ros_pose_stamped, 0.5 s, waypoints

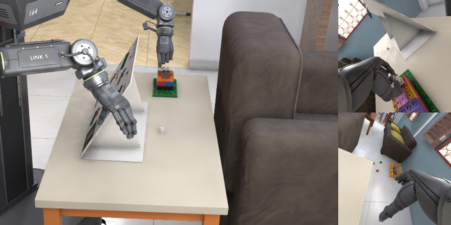R 520 -227 242, 0 0 -100, 100 0 0, 81, tips 13 -10 103, 18 89 104, 3 90 105, -11 90 102, -24 88 86. L 252 495 98, 2 -1 -100, -48 88 -2, 5, tips 15 -26 90, 16 -49 92, 5 -38 53, -9 -36 47, -18 -35 43. Base. Camera 1198 -1279 923, -40 80 -45, 88 47 5
right_pose: {position: {x: 0.5201, y: -0.2266, z: 0.2417}, orientation: {x: -0.707, y: -0.707, z: 0.001, w: 0.001}}
right_gripper: {position: 0.0806}
right_thumb: {thumb_x: 0.0125, thumb_y: -0.0103, thumb_z: 0.1033}
right_index: {index_x: 0.0177, index_y: 0.0890, index_z: 0.1043}
right_middle: {middle_x: 0.0033, middle_y: 0.0896, middle_z: 0.1053}
right_ring: {ring_x: -0.0105, ring_y: 0.0899, ring_z: 0.1022}
right_little: {little_x: -0.0237, little_y: 0.0878, little_z: 0.0858}
left_pose: {position: {x: 0.2515, y: 0.4946, z: 0.0979}, orientation: {x: -0.247, y: 0.969, z: -0.008, w: 0.009}}
left_gripper: {position: 0.0051}
left_thumb: {thumb_x: 0.0155, thumb_y: -0.0257, thumb_z: 0.0904}
left_index: {index_x: 0.0156, index_y: -0.0493, index_z: 0.0920}
left_middle: {middle_x: 0.0053, middle_y: -0.0375, middle_z: 0.0530}
left_ring: {ring_x: -0.0087, ring_y: -0.0362, ring_z: 0.0469}
left_little: {little_x: -0.0184, little_y: -0.0351, little_z: 0.0427}
base: {forward: 0.0000, left: 0.0000, turn_left: 0.000}

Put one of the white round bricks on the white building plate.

right_pose: {position: {x: 0.5198, y: -0.2274, z: 0.2417}, orientation: {x: -0.707, y: -0.707, z: 0.000, w: 0.001}}
left_pose: {position: {x: 0.2515, y: 0.4946, z: 0.0939}, orientation: {x: -0.247, y: 0.969, z: -0.008, w: 0.010}}
left_gripper: {position: 0.0000}
left_thumb: {thumb_x: 0.0158, thumb_y: -0.0310, thumb_z: 0.0882}
left_index: {index_x: 0.0165, index_y: -0.0436, index_z: 0.0893}
left_middle: {middle_x: 0.0052, middle_y: -0.0370, middle_z: 0.0536}
left_ring: {ring_x: -0.0089, ring_y: -0.0365, ring_z: 0.0469}
left_little: {little_x: -0.0178, little_y: -0.0342, little_z: 0.0434}
base: {forward: 0.0002, left: -0.0001, turn_left: 0.000}
